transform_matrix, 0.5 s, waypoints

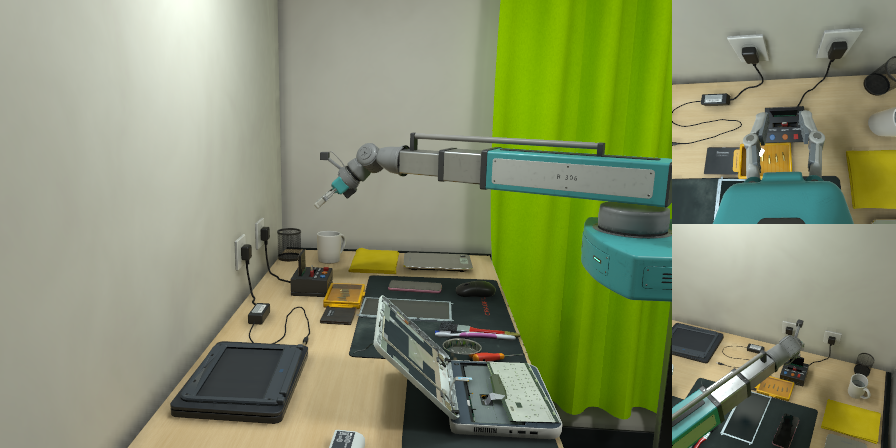R 795 -316 258, 75 1 -66, 1 -100 0, 34. Camera 519 1437 602, 13 -97 -22, -99 -13 0
matrix: 0.661 0.005 0.750 0.795 0.001 -1.000 0.006 -0.316 0.750 -0.003 -0.661 0.258; gripper: 0.034

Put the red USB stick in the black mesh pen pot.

matrix: 0.647 0.005 0.762 0.795 0.001 -1.000 0.006 -0.316 0.762 -0.003 -0.647 0.133
